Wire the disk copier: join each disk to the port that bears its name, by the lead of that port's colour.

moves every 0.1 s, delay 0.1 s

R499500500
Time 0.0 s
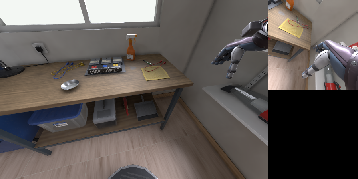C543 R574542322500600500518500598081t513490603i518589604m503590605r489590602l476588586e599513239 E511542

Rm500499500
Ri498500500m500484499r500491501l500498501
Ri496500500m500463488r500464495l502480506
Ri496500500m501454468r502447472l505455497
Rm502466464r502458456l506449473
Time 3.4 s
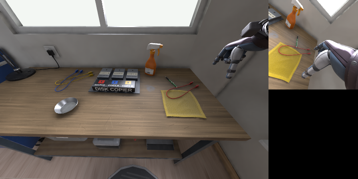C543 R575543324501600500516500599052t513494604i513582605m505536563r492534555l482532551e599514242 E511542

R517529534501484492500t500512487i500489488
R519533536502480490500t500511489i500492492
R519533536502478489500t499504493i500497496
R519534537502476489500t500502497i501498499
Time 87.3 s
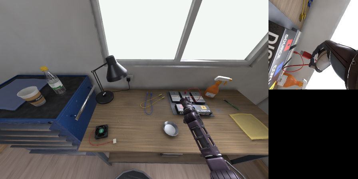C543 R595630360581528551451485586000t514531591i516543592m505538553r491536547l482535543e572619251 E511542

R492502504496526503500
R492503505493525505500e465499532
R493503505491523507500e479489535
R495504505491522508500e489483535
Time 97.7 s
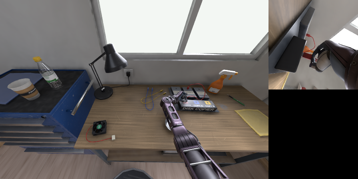C543 R594626361595526484523476594000t512531591i516544592m505538553r491536547l482535543e550609279 E511542

hold
hold
hold
hold
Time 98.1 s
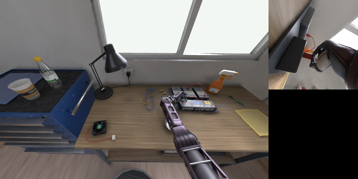C543 R594627361595526484523476594000t512532591i516544592m505538553r491536547l482535543e550609280 E511542

R501510500
R501513500
R501515500
R501516500
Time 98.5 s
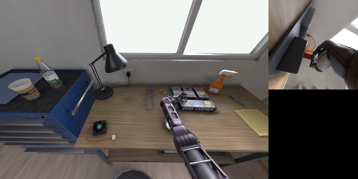C543 R594628361595526484523476594000t512532591i516544592m505538553r491536547l482535543e550609280 E511542

hold
hold
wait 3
R499510500t504508495i502490494r500500501
R498508500t503498499i500502498m500499504l500500502
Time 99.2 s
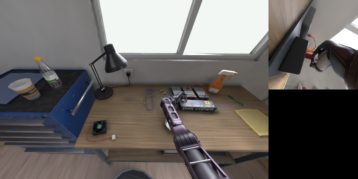C543 R595628362595526484523475594000t511532591i516545592m505538553r491536547l482535543e551609281 E511542

R498507500t502486501i498516499m500501506r500499504l501497504
R498505500t501482501i497520499m500499508r500498504l501498506
Rt503481501i498518499
R497501499t504486501i499508500r500500502l500500503
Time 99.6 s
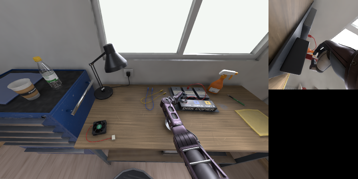C544 R594629360595527483523477595017t511519591i514562591m506537560r492535551l482533548e550609279 E511542

R488496501t501495499i500502500m500500501r500500502
R478493503t500500499i500499500
R473487504i500499500r500500502
R473481504
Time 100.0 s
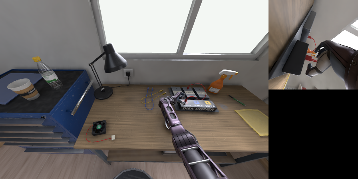C544 R589628361595527483523477595027t513512590i513566591m505536562r492534553l482533550e546609280 E511542

R480477503
R487478502r500499501
R494486500500501500500
hold
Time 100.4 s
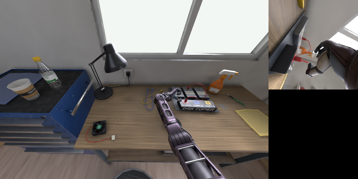C544 R582620363595527483523477595026t513513590i513566591m505536562r492534555l482533550e544608281 E511542

R499498499
hold
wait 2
R499497499
R499491499e500492500
